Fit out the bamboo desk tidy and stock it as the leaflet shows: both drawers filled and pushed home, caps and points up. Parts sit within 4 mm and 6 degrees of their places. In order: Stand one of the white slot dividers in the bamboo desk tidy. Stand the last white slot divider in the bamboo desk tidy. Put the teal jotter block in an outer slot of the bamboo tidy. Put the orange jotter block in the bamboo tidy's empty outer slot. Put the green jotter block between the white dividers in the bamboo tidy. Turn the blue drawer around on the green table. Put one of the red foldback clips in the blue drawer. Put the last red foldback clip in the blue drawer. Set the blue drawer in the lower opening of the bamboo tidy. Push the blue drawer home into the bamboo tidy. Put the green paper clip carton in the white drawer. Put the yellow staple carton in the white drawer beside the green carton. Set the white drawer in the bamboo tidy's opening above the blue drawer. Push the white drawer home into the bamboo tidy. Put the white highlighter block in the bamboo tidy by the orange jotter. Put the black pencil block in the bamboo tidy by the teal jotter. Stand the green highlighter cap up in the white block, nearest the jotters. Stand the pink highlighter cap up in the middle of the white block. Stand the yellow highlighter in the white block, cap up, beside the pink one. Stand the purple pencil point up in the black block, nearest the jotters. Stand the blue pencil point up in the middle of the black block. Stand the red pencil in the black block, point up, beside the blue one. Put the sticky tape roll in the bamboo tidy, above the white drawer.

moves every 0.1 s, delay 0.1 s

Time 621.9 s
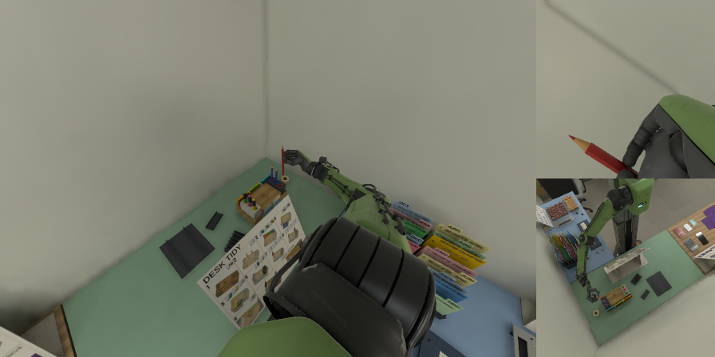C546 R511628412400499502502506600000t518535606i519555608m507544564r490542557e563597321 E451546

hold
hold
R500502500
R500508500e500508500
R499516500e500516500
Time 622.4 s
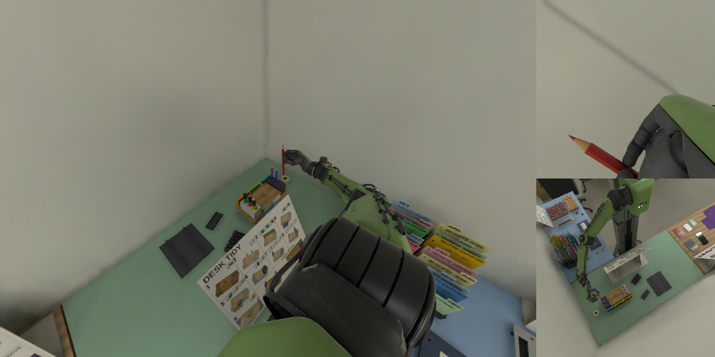C546 R511627412400499502502506600000t518535606i519555608m507544564r490542557e563597321 E451546

R499523500e499522499
R500527500e499525499
R500527500e498525499
R500524500e499523500
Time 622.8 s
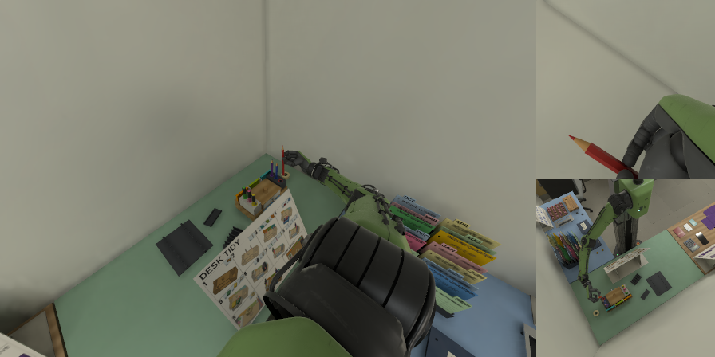C546 R511629411400500503503506600000t518535606i519555608m507544564r490542557e563597321 E451546

R500520501e500521500
R500514501e502516501
hold
R500501500
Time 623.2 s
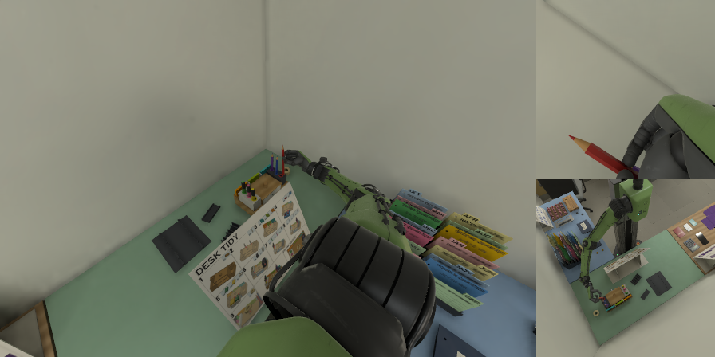C546 R511628412400499502502506600000t518535606i519555608m507544564r490542557e563597321 E451546

hold
hold
hold
R498500500505500504500
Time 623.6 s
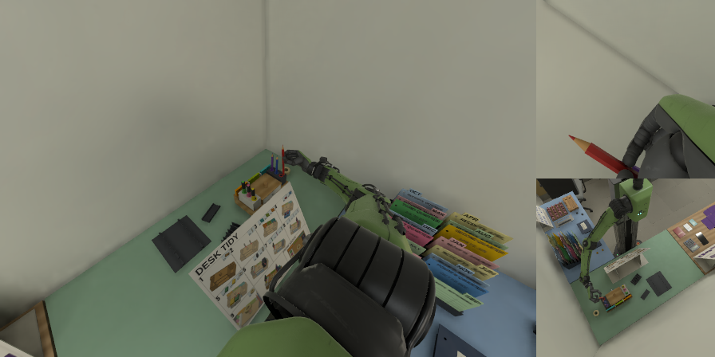C546 R511628412400499502502506600000t518535606i519555608m507544564r490542557e563597321 E451546

R497500499509500508500
R497500499506500507500
R498500499
hold
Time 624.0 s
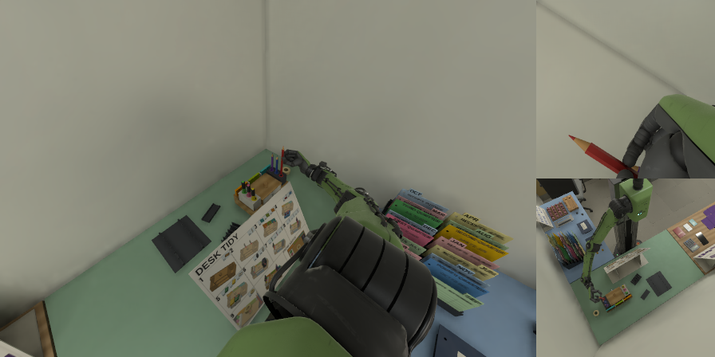C546 R511627411400491502502498600000t518535606i519555608m507544564r490542557e557601322 E451546

hold
R500500500
R499502500e501503500
R499505500e501505500
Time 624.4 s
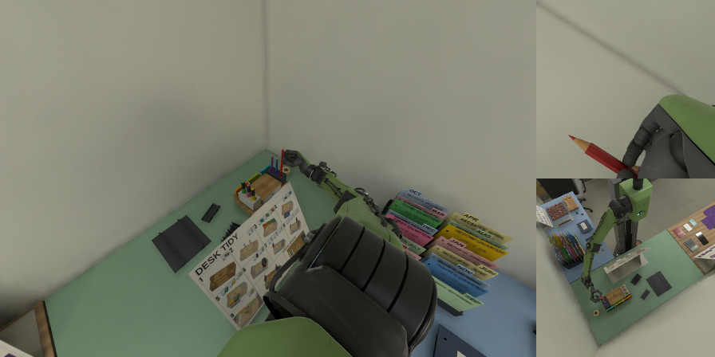C546 R510627411400491502502498600000t518535606i519555608m507544564r490542557e556601322 E451546

R500505500e500505500
hold
Rt500504498i501497498
hold
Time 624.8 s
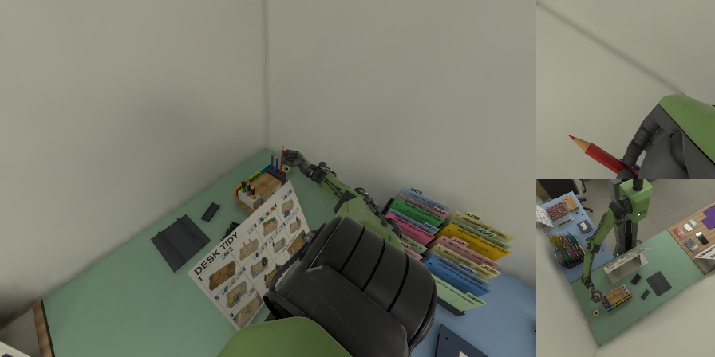C546 R510627411400491502502498600000t518535606i519555608m507544564r490542557e557601322 E451546

hold
hold
R500503500e500503500
R500507500e500508500
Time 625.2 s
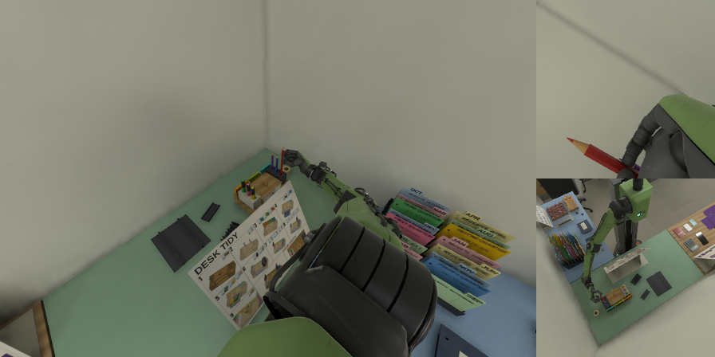C546 R510627411400491502502498600000t518535606i519555608m507544564r490542557e557601322 E451546

R500509500e500509500
hold
hold
hold
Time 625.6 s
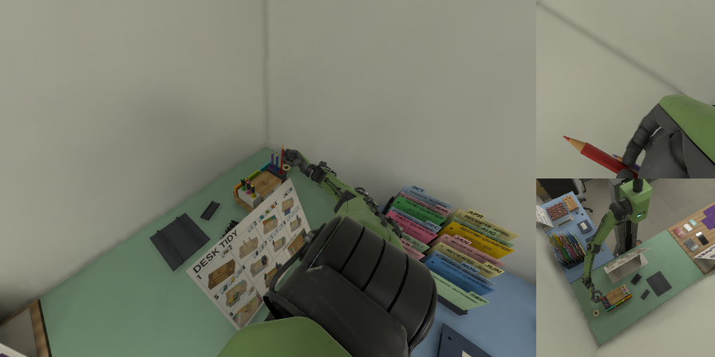C546 R510627412400491502502498600000t518535606i519555608m507544564r490542557e557601322 E451546

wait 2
R500498500
R500495500e500494500
R500494500e500493500
hold
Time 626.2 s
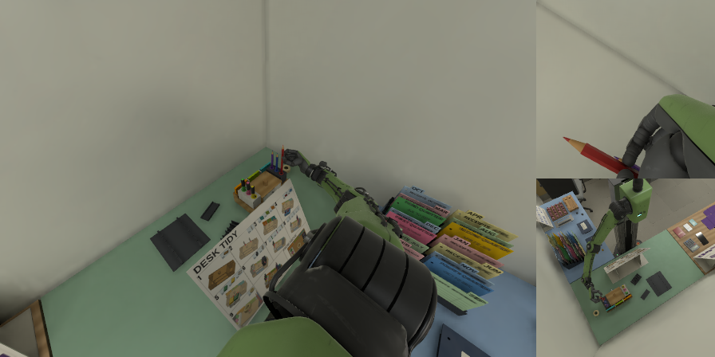C546 R511627412400491502502498600000t518535606i519555608m507544564r490542557e557602322 E451546

hold
hold
R499500500497500501500
R499499500495499502500
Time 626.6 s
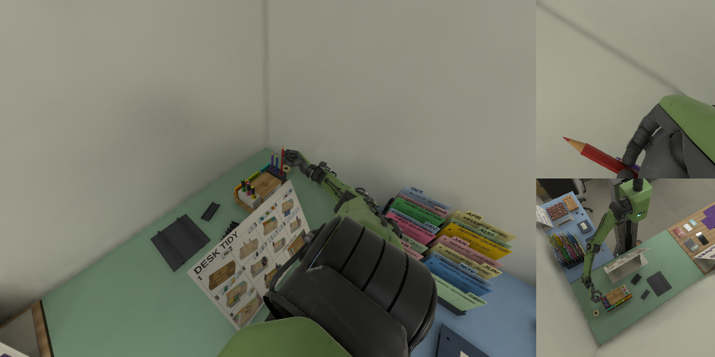C546 R511627411400491502502498600000t518535606i519555608m507544564r490542557e557601322 E451546

R500499500496500502500
hold
hold
R500500499500500499500
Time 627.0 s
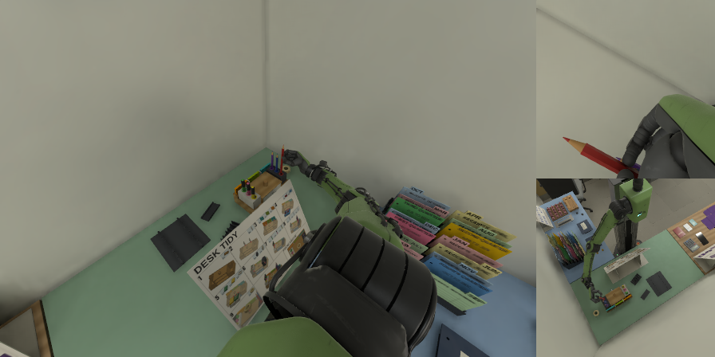C546 R510627412401489502502503600000t518535606i519555608m507544564r490542557e557601322 E451546

R500500498
R500499498500499500500
R500499499
hold
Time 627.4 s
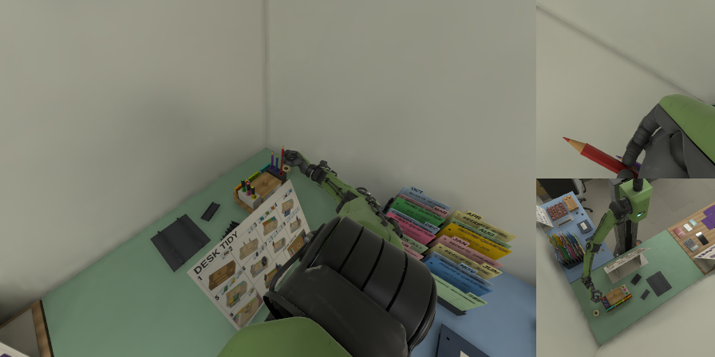C546 R510627411401489501501503600000t518535606i519555608m507544564r490542557e558601322 E451546

hold
R500500501499500500500
hold
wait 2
R500503500500500500500
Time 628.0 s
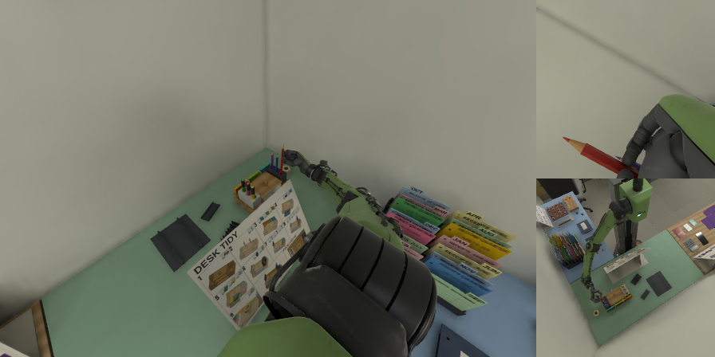C546 R511627411401489502501504600000t518535606i519555608m507544564r490542557e558601322 E451546

R500507500e500507500
R500508500e500508500
hold
hold
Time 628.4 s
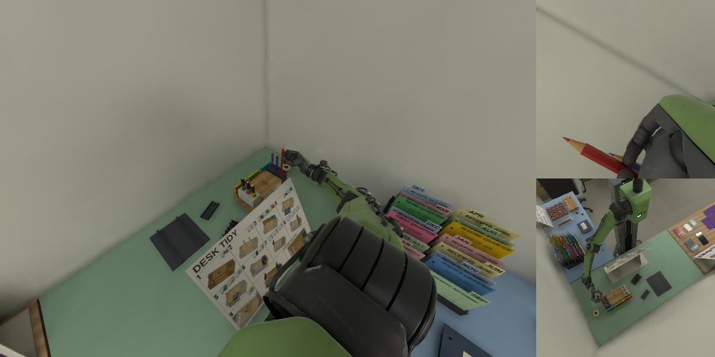C546 R511627411401489502501504600000t518535606i519555608m507544564r490542557e558601322 E451546

hold
hold
hold
R499501500
R499506500e500506500
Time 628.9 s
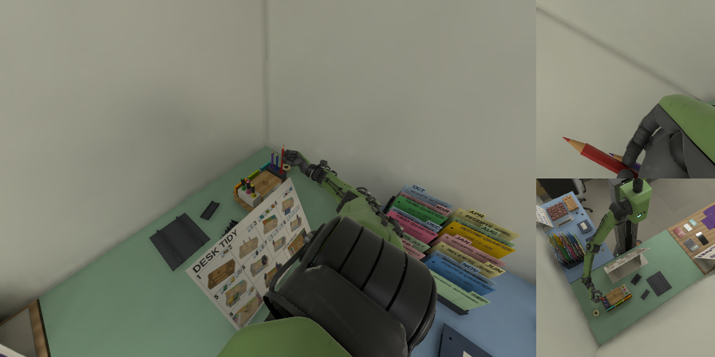C546 R511627411401489502501504600000t518535606i519555608m507544564r490542557e558601322 E451546

R500514500e500515500
R500522500e500521500
R500525501e499523500
R500523501e499522500
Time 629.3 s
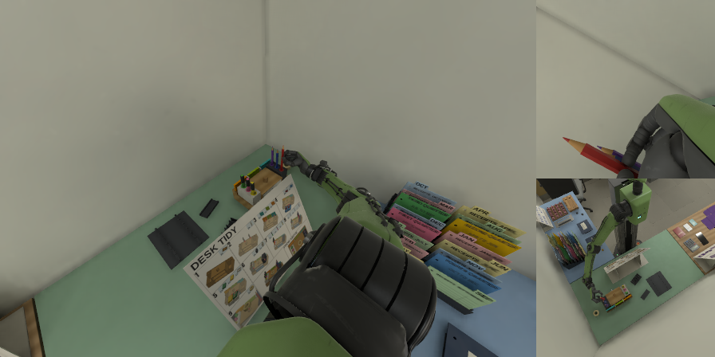C546 R511627411401489502501504600000t518535606i519555608m507544564r490542557e558601322 E451546

R500517500e501518501
R500508500e501510500
hold
hold
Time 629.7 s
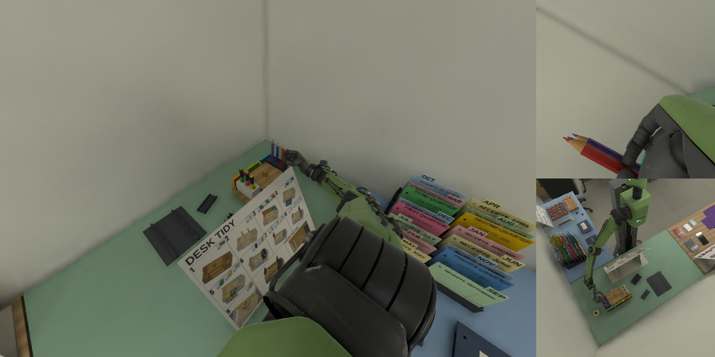C546 R511627411401489502501504600000t518535606i519555608m507544564r490542557e558601322 E451546

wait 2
Rt500503498
Rt500501499i500499499
Rt500499500i500501500
Rt500498500i500502500
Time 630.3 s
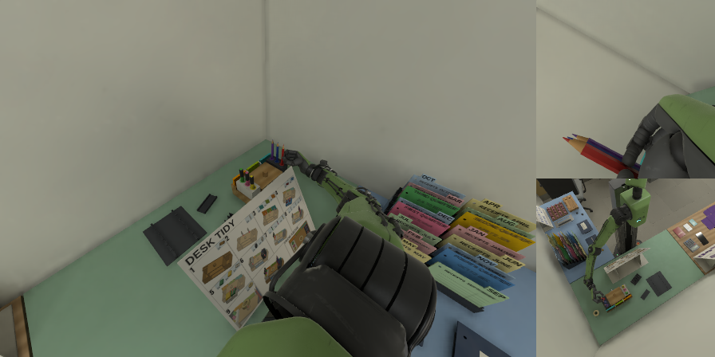C546 R511627411401489502501504600000t518535606i519555608m507544564r490542557e558601322 E451546

Rt500496501i500503500
Rt500494500i499507500m500500502r500499501
Rt500497500m500499505r500499505
Rm500500506
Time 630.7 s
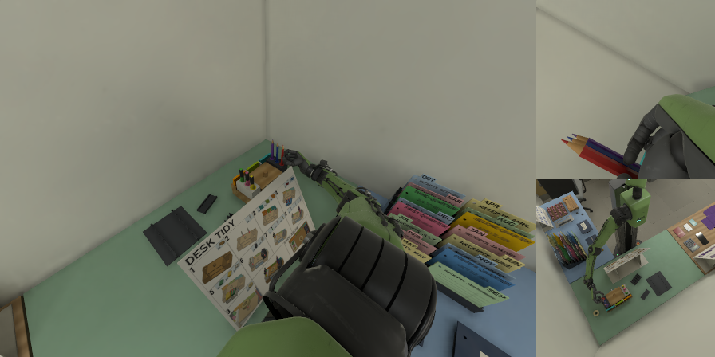C546 R511627411401489502501504600007t518530606i519561608m507544565r490542558e558601322 E451546

Rm500500506r500499506
Rm500500505r500499504
Rr500499503
hold
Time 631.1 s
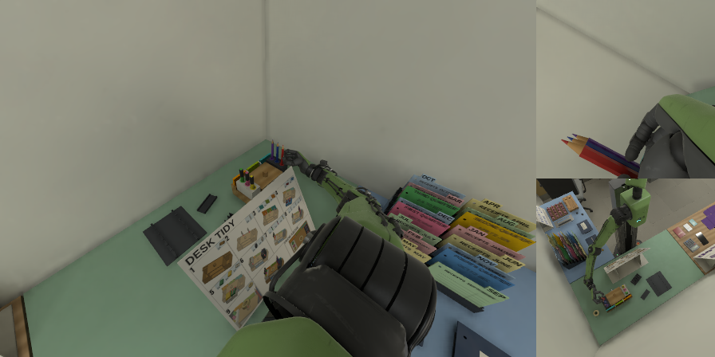C546 R511627411401489502501504600008t518530606i518563608m507544573r490540565e558601322 E451546

hold
Rm500500501
R500495500e500495500
R500488500e500488500
R499481499e500482500
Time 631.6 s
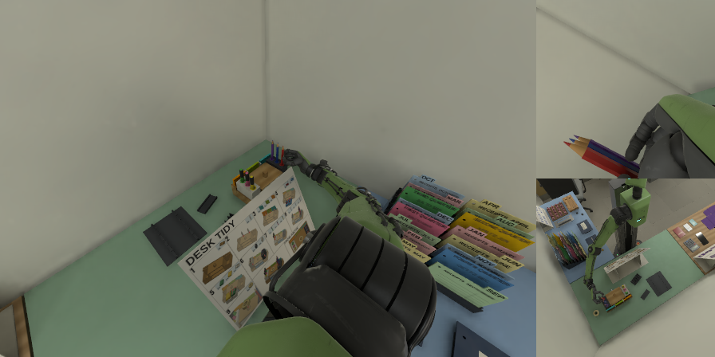C546 R511627412401489502501504600008t518530606i518563608m507544574r490540566e558601322 E451546

R499476499e501478500
R500474499e502476501
R500475499e502477500
R500477499e501478500
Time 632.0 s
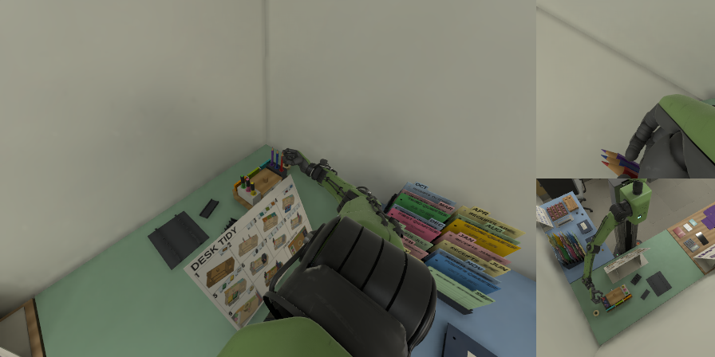C546 R511626412401489501501504600008t518530606i518563608m507544574r490540566e559601322 E451546

R500477499e501478500
R500477499e500478500
R500477499e500478500
R500478499e500478500
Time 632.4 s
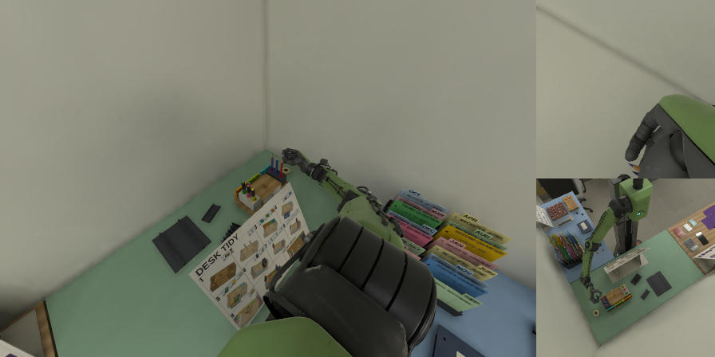C546 R511626412401489501501504600008t518530606i518563608m507544574r490540566e559600322 E451546

R499477499e500478500
R499479499e499479500
R500484499e498482499
R500492499e498490499
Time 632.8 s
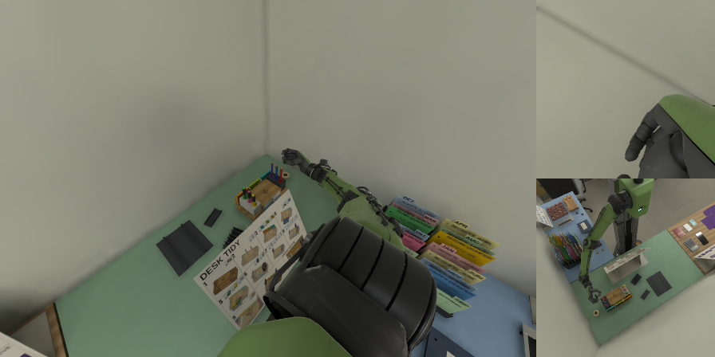C546 R510626412401489502501504600008t518530606i518563608m507544574r490540566e558601322 E451546

R500498500
hold
hold
hold
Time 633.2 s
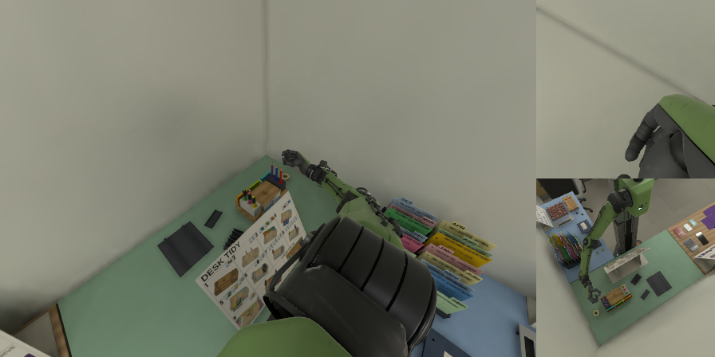C546 R511627411401489502502504600008t518530606i518563608m507544574r490540566e558601322 E451546

hold
Rt500499502i499502503
Rt500492511i497511512
Rt500477518i497527517
Rt499465515i498536512
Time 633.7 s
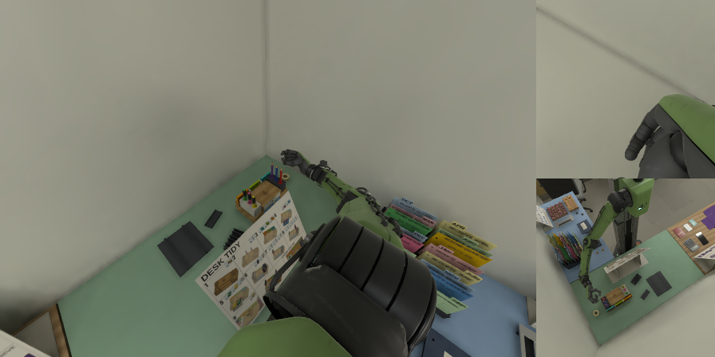C546 R511627411401489502502504600012t518529609i517567613m507544574r490540566e558601322 E451546

Rt500467506i500529503
Rt498479500
Ri501505499
Rt498496499i500504499
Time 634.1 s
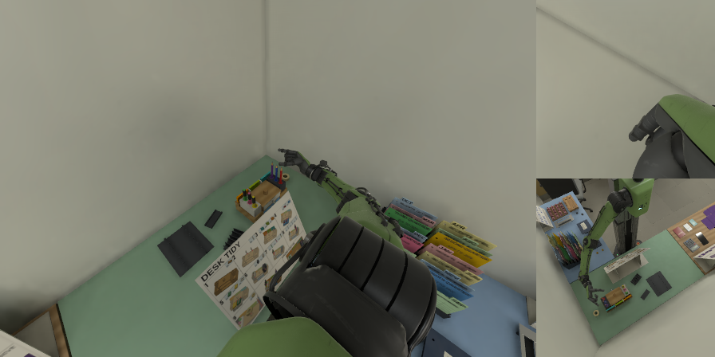C546 R511627411401489502502504600068t517490624i515601625m507544574r490540566e558601322 E451546

hold
R501499500501500499500t499508501i500496501
R509498503503501493500t500517501i500488501
R520495507507502485500t500516501i500488501
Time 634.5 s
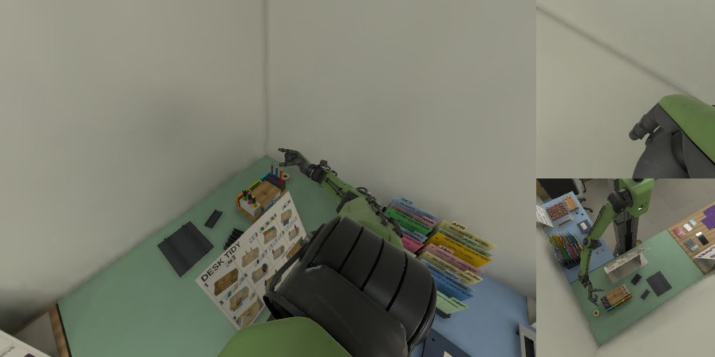C546 R511627412400491502502503600065t515492624i515601625m507544574r490540566e558601322 E451546

R530491512512503476500t500505500i500491499
R535487515515503469500t500503500i500501500
R534484516516501465500t500509500i500493500m500500499r500500499
R530483516516500465500t500503500i500497500m499500500r500500501
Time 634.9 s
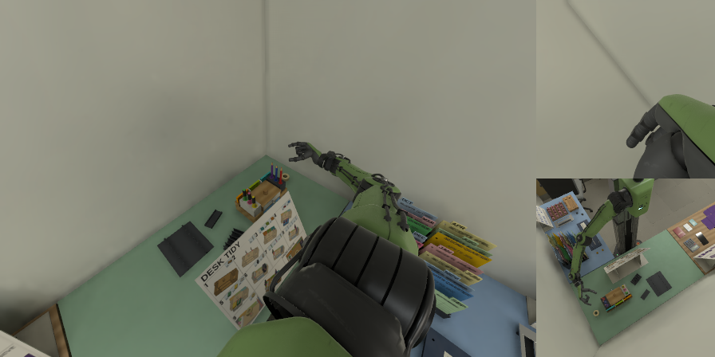C546 R525624418405529508503483599050t515504624i515593626m507544574r490540566e567590324 E451546

R525481517516498466500
R520480517516497466500r500500501
R515479517515495465500
R510479517515493465500
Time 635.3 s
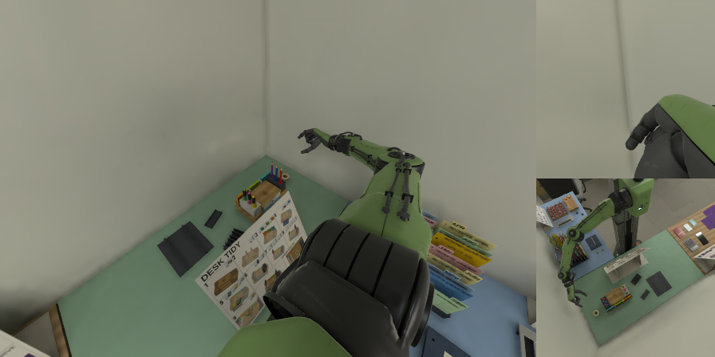C546 R535618425427566516488464592044t515506624i515588625m506544574r490540566e573572328 E451546

R504479516515492466500
R498480516514490467500
R492481516514489466500
R487483516514488466500
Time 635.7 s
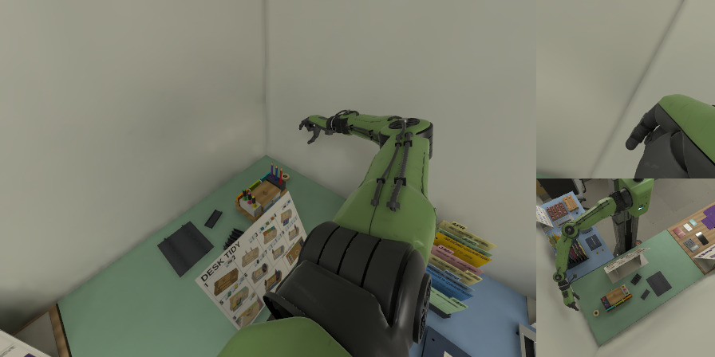C546 R539609433471591529452459578045t515506624i515588625m506544574r490540566e571554333 E451546

R482485514513486467500
R477488513513485468500
R471492512512484468500
R469495510511484470500
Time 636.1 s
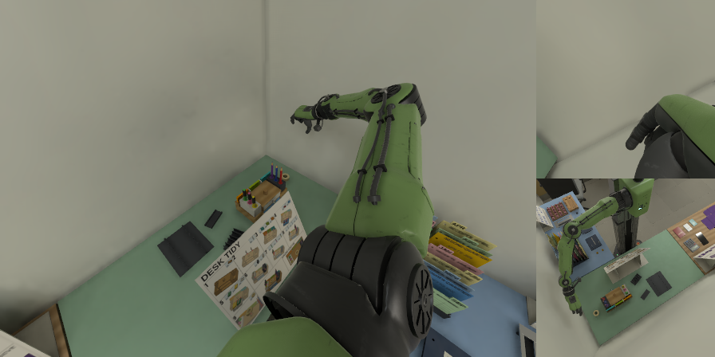C546 R532604440508588546420478557045t515506624i515588625m506544574r490540566e561540339 E451546

R473497507509487477500
R481499504506491485500
R491500501502495492500
hold
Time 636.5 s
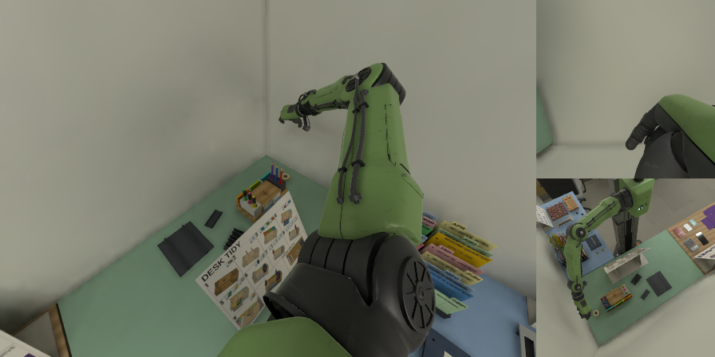C546 R522602443525577559408500540045t515506624i515588625m506544574r490540566e548532343 E451546

hold
hold
hold
R500502499
R500505499e501506500
